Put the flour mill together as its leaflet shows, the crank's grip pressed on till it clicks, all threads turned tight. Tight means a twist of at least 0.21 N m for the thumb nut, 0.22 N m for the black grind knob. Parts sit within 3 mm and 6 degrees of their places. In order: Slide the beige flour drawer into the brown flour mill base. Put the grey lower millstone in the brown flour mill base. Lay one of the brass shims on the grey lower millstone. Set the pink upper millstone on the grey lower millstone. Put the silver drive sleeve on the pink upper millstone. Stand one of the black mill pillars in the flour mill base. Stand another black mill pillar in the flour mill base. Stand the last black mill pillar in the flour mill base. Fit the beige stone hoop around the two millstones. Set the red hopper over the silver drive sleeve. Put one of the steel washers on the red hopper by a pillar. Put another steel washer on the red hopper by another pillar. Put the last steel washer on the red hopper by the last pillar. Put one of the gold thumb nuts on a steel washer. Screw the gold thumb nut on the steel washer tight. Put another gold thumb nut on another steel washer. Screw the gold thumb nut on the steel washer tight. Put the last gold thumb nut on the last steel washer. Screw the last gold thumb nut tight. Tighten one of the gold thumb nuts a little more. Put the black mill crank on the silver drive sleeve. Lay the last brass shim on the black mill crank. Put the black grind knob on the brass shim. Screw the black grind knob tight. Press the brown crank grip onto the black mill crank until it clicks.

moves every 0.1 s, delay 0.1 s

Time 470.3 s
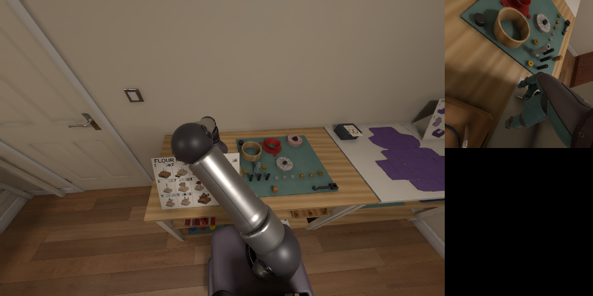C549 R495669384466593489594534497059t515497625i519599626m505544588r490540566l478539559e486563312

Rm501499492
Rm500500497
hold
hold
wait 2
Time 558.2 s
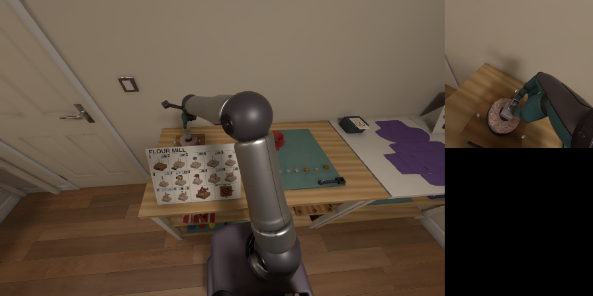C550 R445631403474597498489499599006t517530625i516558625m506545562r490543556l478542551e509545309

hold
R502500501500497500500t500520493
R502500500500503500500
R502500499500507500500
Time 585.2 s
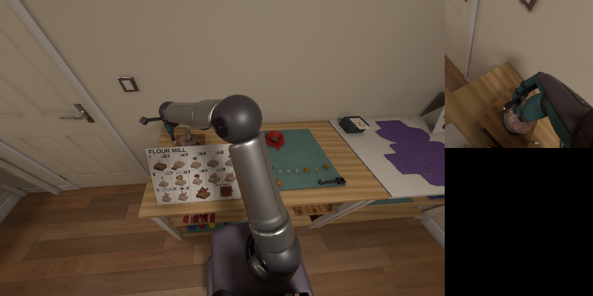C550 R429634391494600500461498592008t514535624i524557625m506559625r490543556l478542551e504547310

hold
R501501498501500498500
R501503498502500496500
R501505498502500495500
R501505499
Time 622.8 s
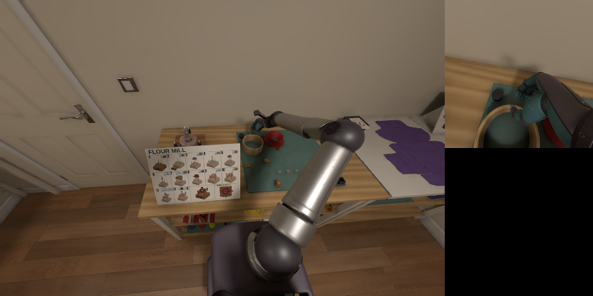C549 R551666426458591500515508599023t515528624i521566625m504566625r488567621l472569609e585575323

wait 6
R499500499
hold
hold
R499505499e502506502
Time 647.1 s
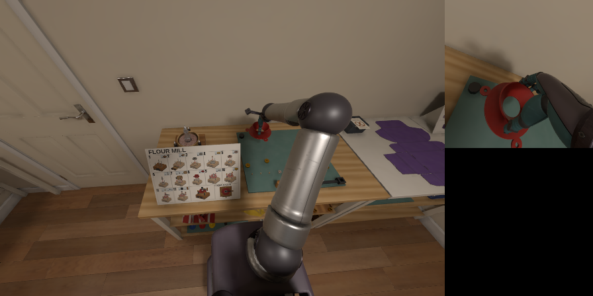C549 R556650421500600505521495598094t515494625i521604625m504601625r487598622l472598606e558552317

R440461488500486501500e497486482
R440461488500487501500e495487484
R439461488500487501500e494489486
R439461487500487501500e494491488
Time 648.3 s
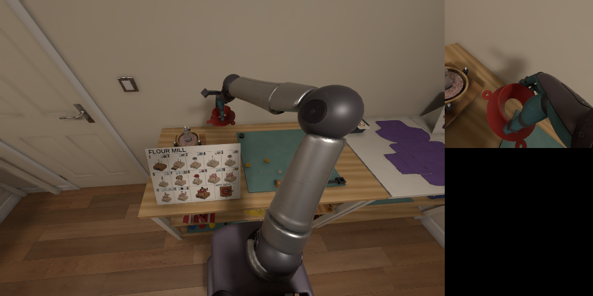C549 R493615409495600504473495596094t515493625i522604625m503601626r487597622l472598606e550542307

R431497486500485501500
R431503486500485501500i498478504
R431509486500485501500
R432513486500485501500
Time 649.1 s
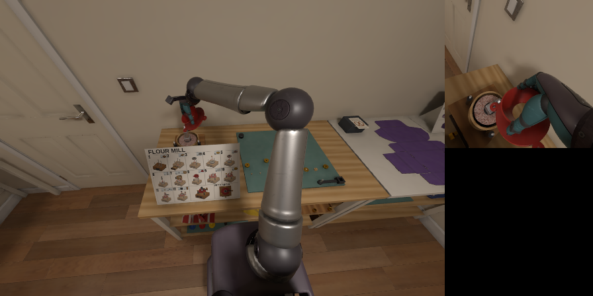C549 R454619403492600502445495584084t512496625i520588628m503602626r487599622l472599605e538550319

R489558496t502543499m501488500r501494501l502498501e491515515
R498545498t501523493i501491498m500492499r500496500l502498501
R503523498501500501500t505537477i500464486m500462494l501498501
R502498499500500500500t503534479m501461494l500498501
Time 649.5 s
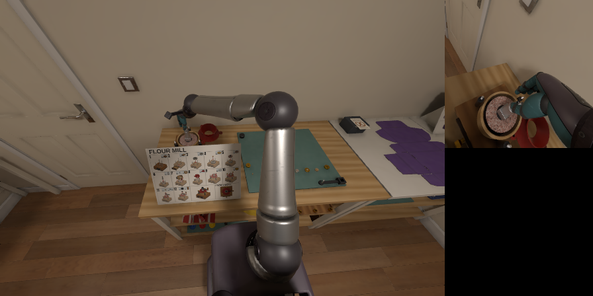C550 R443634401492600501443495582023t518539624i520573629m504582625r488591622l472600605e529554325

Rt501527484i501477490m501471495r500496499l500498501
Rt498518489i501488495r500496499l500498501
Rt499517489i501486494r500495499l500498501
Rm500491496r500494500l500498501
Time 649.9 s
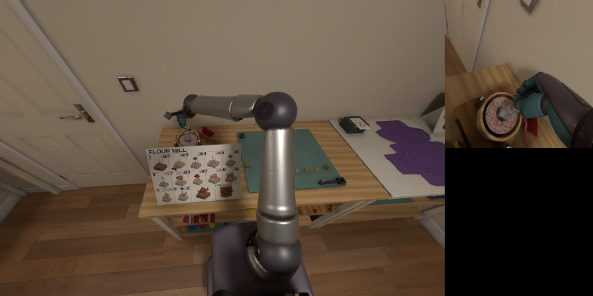C550 R443634401492600501442495582000t521552617i520558624m504553623r488585621l472597606e529554325

Rt498513491i501486494r500495500l500498501
Rt497506495i501489496m500494497r500496500
Rt496498499i501494498m501496498r499497500
Rt496490503i500499501m501499500
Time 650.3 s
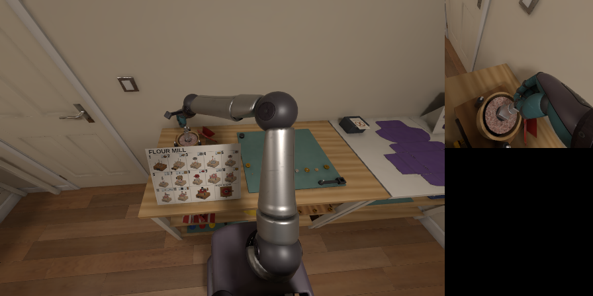C550 R443633401492600501442494581000t521552616i521559624m504554624r488580621l472595607e529554325

Rt495484506i500504502m500501501
Rt497492504i500500501m500499500r500498500l500499500
Rt500512495i500491496m500494497r500496500
Rt503530483i499481492m501489495r501494499l500499501
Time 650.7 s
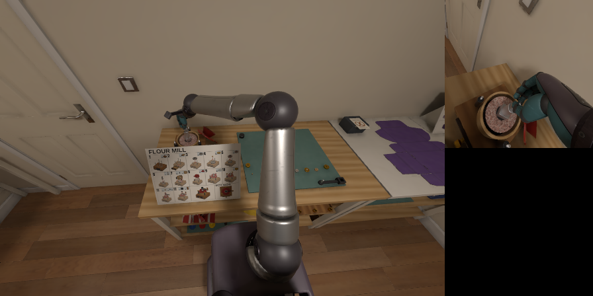C549 R449634401492600501443495582003t517540621i521560625m504556625r487578622l472593608e534555324

Ri499484492l500493502
Rt501513493i500492496m500496497r500497500l500489503
Rt498490504i501503500m499507500r500498501l500486502
Rt497474508i501511502m499513501r499498501l499490500
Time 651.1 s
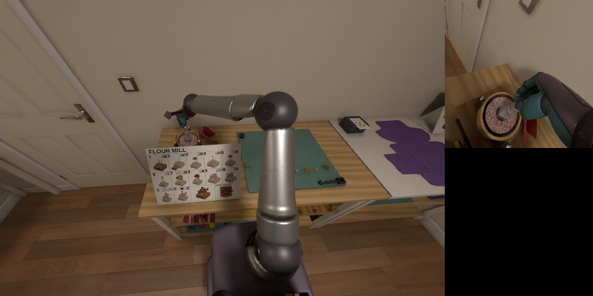C550 R443633401492600501442495582000t518551616i520558624m504555624r488572621l473583611e529554325

Rt497474508m500515502l500491498
Rt498478505m500511501
Rt499484502m500504500r500499500
Rt500496500
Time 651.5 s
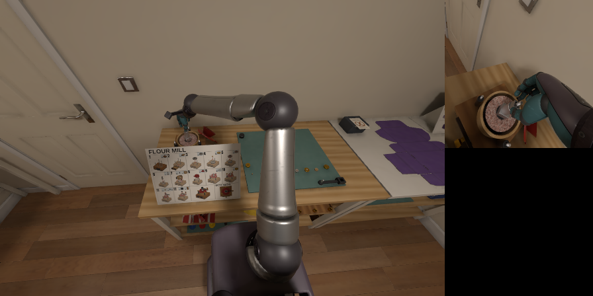C549 R449634401493600501443495582029t515525625i521568626m504570626r487570622l472572610e534555324

Rt500501500
hold
R501497499
R501490499
R501482499
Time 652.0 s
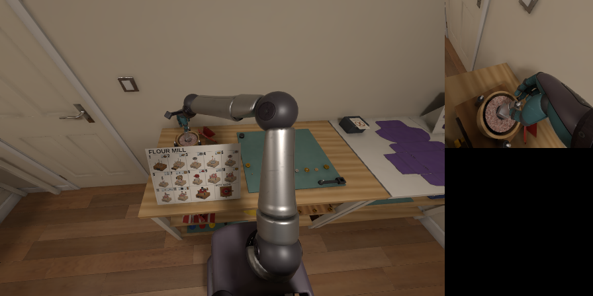C549 R449634401492600501443495582030t515524625i521569626m504570625r487570622l472572609e535555324

R502477499
R502479498
R501486498
R501492499
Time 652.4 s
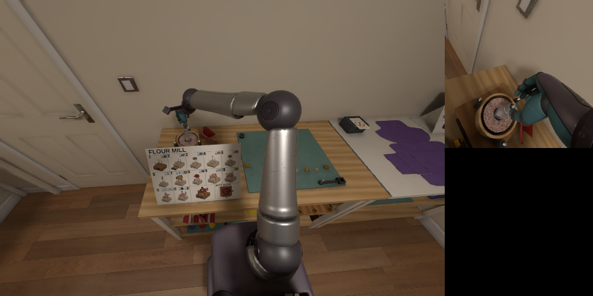C549 R449627401492600501443495582030t515524625i521569626m504570625r487570622l472572609e535553322

hold
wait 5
R502499498
hold
hold
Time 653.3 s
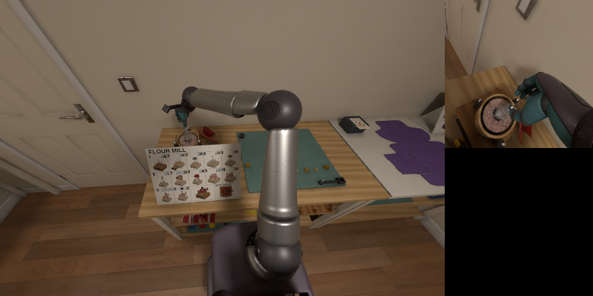C549 R449627401492600501443495582030t515524625i521569626m504570625r487570622l472572609e535553322

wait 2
Rt500499500i500502500
Rt500492501i501511502m500506501r500495498l500499500
Rt500479502i502523502m501518502r501479485l503486495
Rt500469499i503531499m502529501r502472467l507470479
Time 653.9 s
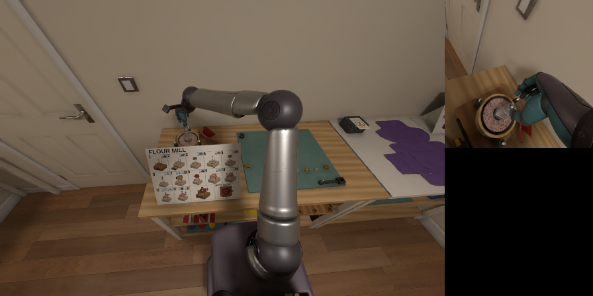C549 R450627401492600501443495582034t515522625i521572626m504570626r487569621l472572609e536553322

Rt500472497m502530499r503476453l507469461
Ri501515497r501492462l505483460
Rt500492498r501498481l501497472
Rl500500489
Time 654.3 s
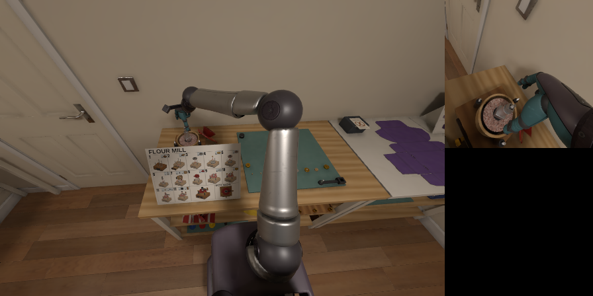C549 R450627401492600501443495582096t515491624i524603625m506603626r490539574l479538574e536553322

Rr500500498
Rr500501496l500500497
R503501501500503501500t500511502i500489501m500489500
R508504505499508501500
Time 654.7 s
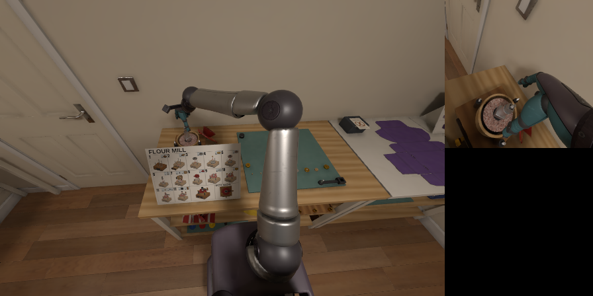C549 R450627401492600501443495582096t515488623i524604625m506606626r490540568l479539562e536553322

R513509509497514502500t500513501i500489500m500489500
R517513513496519503500t500510500i500492499m500489500
R520516515496522503500t500509499i500491499m500488499
R521518516496523503500t500510500i500489500m500488500
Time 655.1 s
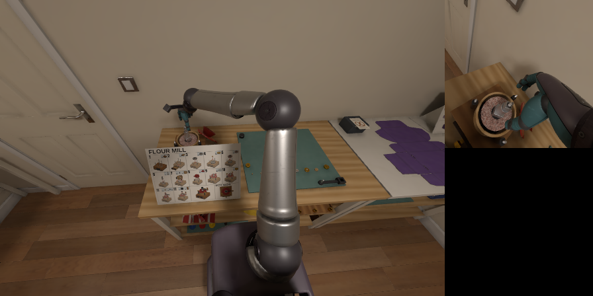C549 R452629403491600499454496589074t515502625i523590626m506592626r490540566l479539560e534552322

R522518516495524503500t500511500i500488500m500488500
R522518517495524503500t500511500i500488500m501488500
R522518517495524503500t500510500i500488500m501488500
R521519516495524503500t500509500i500495500m500495500
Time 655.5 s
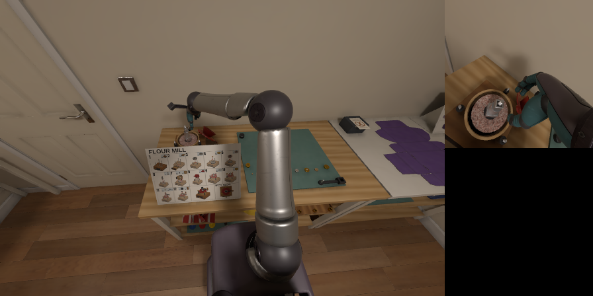C549 R459635409487599497479500598047t515515625i523576625m506577625r490540566l479539560e529553321

R521518516496524503500t500509500i500495500m500495500
R522518516496524503500t500504499i500497499m500497499e489511509
R522519516496524503500t501516496i499489498m500489497r500500498l500500498
R522518516495524503500t500507498i500497499m500497499r500500499l500500499
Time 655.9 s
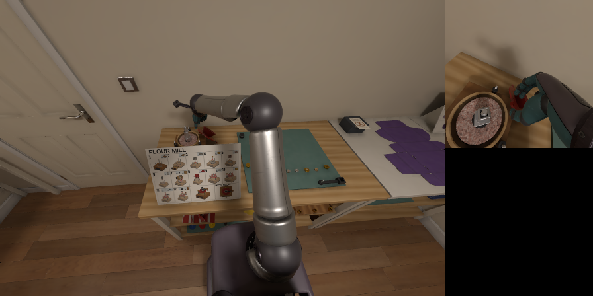C549 R465642414482598496505505600029t515525625i523568625m506569625r490540566l479539560e525555323

R522519516495524503500t501517495i499493498m499493498r500500498l500500498
R521518516495524503500t499493502i501505501m500504502r500500501l500500501
R521518515496524503500
R520517515496523503500
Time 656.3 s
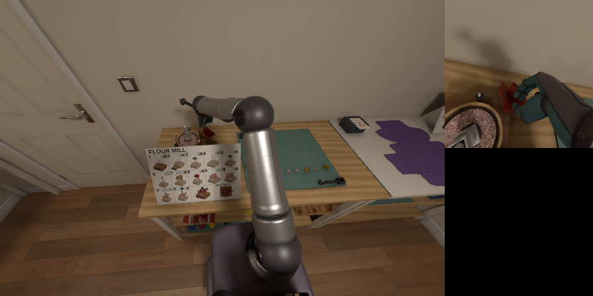C549 R472648420477597496532512594010t516537621i523562624m506562623r490540564l479539558e522560326

R518515513496520503500
R514512510497516502500m500501500
R510508506498511502500
hold
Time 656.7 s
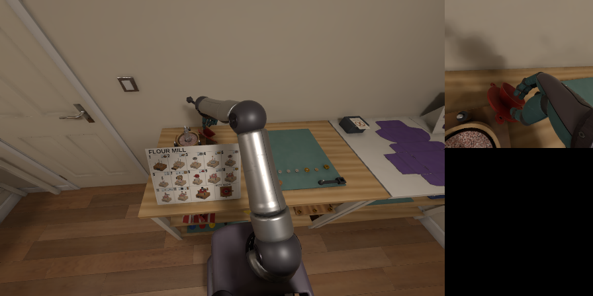C549 R477653425473596497552517583026t514526624i524567625m506567625r490540566l478539559e519565330

hold
hold
hold
R500504499500500499500
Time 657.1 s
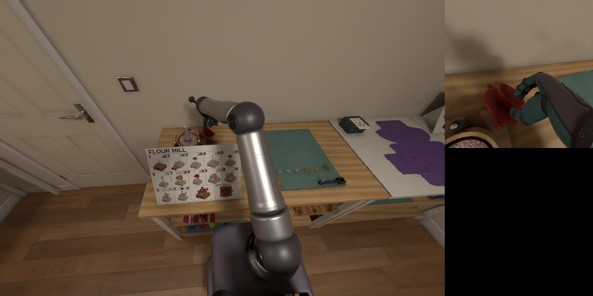C549 R478654426472596498556518580026t514526624i524567625m506567625r490540566l478539559e519566331

R498509499500501499500
R497514499
R496515499500502499500
R496514498500501498500
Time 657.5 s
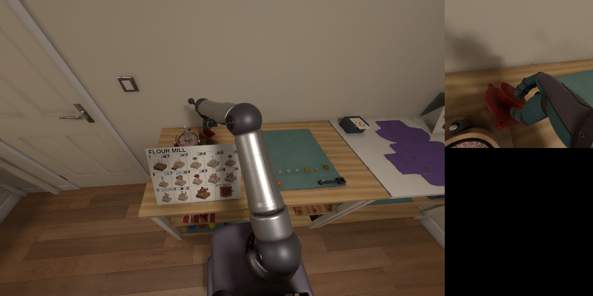C549 R477658426473596498557518580026t514526624i524567625m506567625r490540566l478539559e517567331

R496512498500501498500
R498508498
R500504499
hold
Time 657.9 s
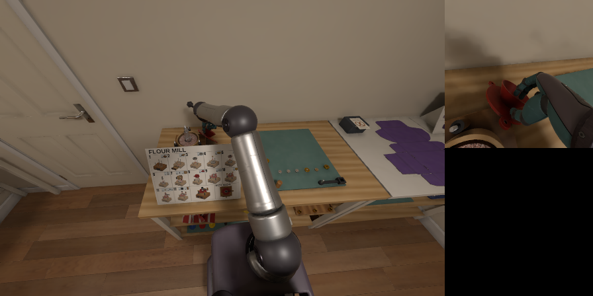C549 R476662425475597498559517579026t514526624i524567625m506567625r490540566l478539559e515570332

Rt501505500i500496500m500495500
hold
Ri500496500m500495500
Rt500504500i500496500m500495500
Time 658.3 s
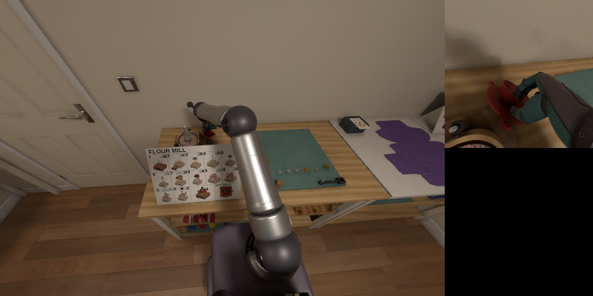C549 R476662426475597498559517579019t515530624i524564625m506563625r490540566l478539559e514570332

Rt500504500i500496500m500495500
Ri500496500m500495500
Rt500504500i500496500m500495500
Rt500504500i500496500m500495500
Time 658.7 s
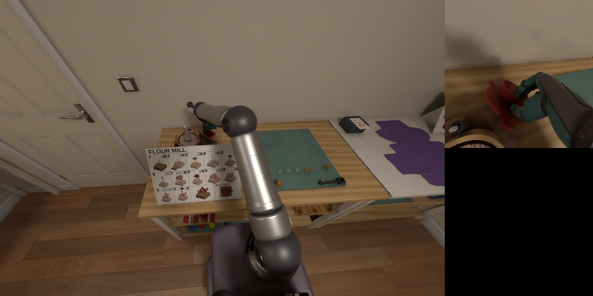C549 R476662426475597498559517579010t515534624i524560625m506558625r490540566l478539559e514570332

Rt500504500i500496500m500495500
Rt500504500i500495500m500499500
Rt500504500i500495500
Rt500499500i500495500
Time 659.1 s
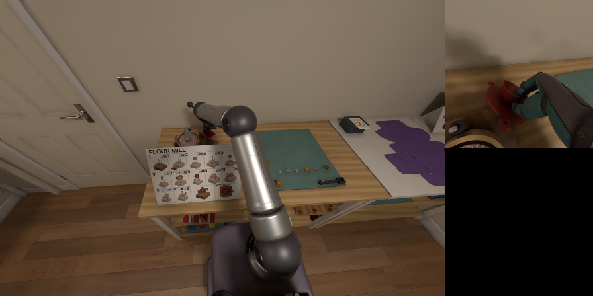C549 R476662426475597498559517579003t515537625i524555626m507555626r490540566l478539559e514570332

Rt500508497i499496498m499493497
Rt503524489i497489494m499486492r500500498l501500498
Rt505538479i495483490m498480488r500500497
R501499499t506540476i495481490m498480487l501500497
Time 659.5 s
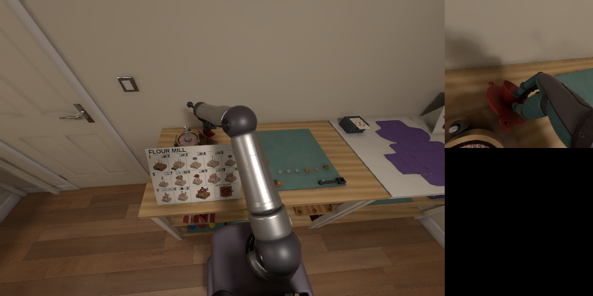C549 R476662425475597498559517579000t515539624i524553625m507553625r490540565l479539558e514570332

Rt506538477m497480488r500500497
Rt506538478r500500497l500500498
Rl500500498
Rr500500497l500500498
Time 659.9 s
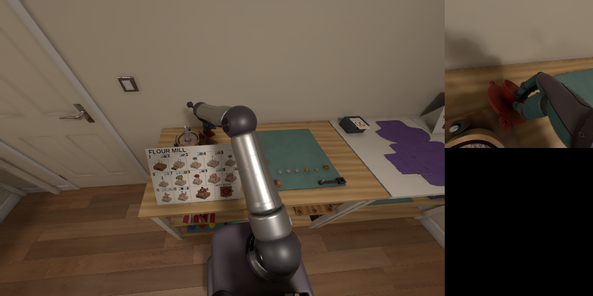C549 R476662425475597498559517579000t514541623i523554625m506553625r490540561l479539556e515570332

hold
Ri496480490r500501497l500501498
hold
R502496500
R504492501r499501498l500501498
R505488503
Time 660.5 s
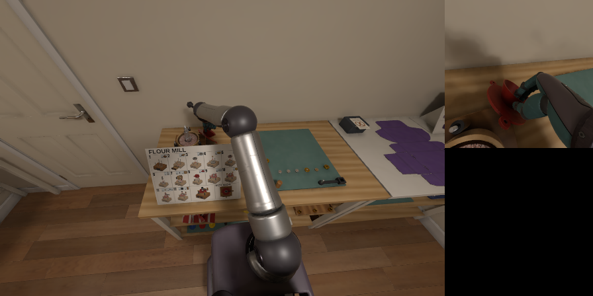C549 R476662426475597498559517579000t515541623i523554625m506553625r491541558l479540553e515570332

R506483503
R507481504r500502499l500501499
R507480504
R508481505
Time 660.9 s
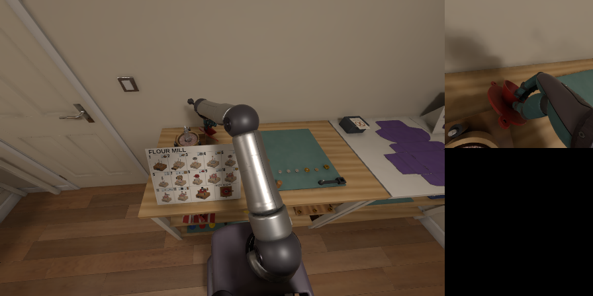C549 R478657427475597498559517579000t515541623i523554625m506553625r490542556l478542551e516569332

R507482504
R506485503
hold
hold
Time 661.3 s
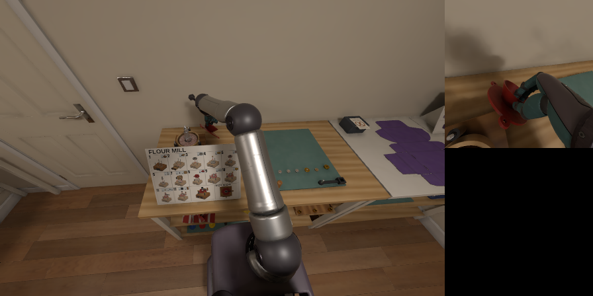C549 R480652428475597498559517579000t515541623i523554625m506553625r490543556l478542551e517568331

hold
hold
R512497496501496500500
R523495492501491500500e522486495
R536494487502486499500e534478491
